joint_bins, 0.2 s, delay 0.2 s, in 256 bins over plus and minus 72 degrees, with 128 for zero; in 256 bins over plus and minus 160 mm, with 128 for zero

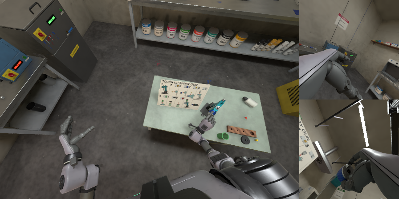R joints -16 18 37 -120 -103 156, 229 -528 196, 43 -90 2, 15 10 98, 26, tips 15 18 124, 23 74 126, 5 45 63, -12 43 56, -28 40 51. L joints -40 23 139 -36 -25 121, 383 286 451, 78 -52 -36, -61 -76 -22, 96, tips 15 12 123, 26 -105 124, 5 -106 125, -16 -106 122, -40 -102 103. Torso joints 711. Base. Head -18 69. Camera 213 -17 958, 34 -11 -93, -31 -95 0

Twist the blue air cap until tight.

125 129 131 125 131 121 78 128 126 128 128 130 128 128 128 128 128 128 128 128 128 128 128 128 128 128 128 128 255 128 128 128 128 128 128 128 128 128 128 128 128 128 128 128 128 128 128 128 128 128
